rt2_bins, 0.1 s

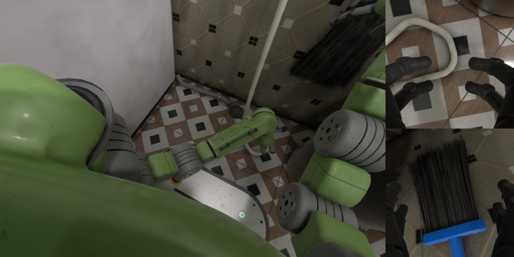R 675 -181 588, 55 2 -84, 26 95 19, 126, tips 18 -74 147, 18 74 147, -18 74 147, -18 -74 147. L 493 -148 143, 22 -34 -92, -84 -54 0, 44, tips 18 30 130, 18 -30 131, -18 -30 131, -18 30 131. Camera 88 29 847, 40 21 -89, 47 -88 0

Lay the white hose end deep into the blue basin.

0 128 128 128 128 128 128 0 128 128 128 128 128 128 128 128 128 128 128 128 129 124 117 136 133 131 167 128 128 128 128 128 128 128 128 128 128 128 128
